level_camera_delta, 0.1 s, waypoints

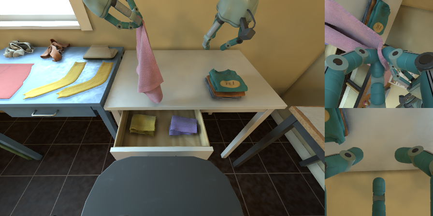R 172 178 441, -11 91 40, -88 -27 38, 45, tips 0 -30 147, 26 16 146, -27 15 147. L -76 126 463, 70 61 38, 15 -64 75, 2, tips 0 12 145, 6 -4 144, -5 -5 144. Base. Head 0 49. Camera 1294, 0 75 66, 100 0 0

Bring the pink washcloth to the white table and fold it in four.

R506500496504483492501t500500500i500500500m500500500 L500498502503502503498t500490494i488507492m509508494 B500500500 E499500
